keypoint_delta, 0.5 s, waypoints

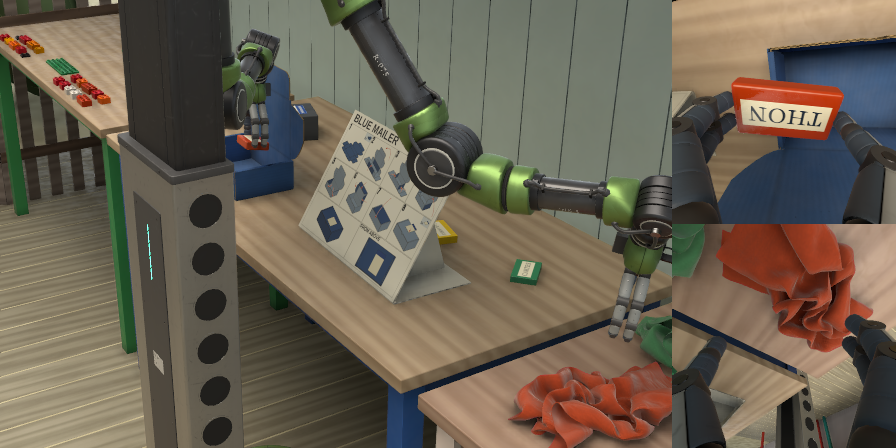R 478 824 1452, -13 99 5, -30 0 -96, 117, tips 0 -68 146, 12 66 147, -12 67 146. L -200 847 2349, -2 98 -18, -33 16 93, 95, tips 0 58 146, 12 -54 147, -12 -55 147. Base. Camera 995, 0 42 91, 100 0 0

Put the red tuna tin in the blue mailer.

R500500500500501495502501504t500500500i500500500m500500500 L443531565522484538546520578t500488501i500511501m500510501 B500500500
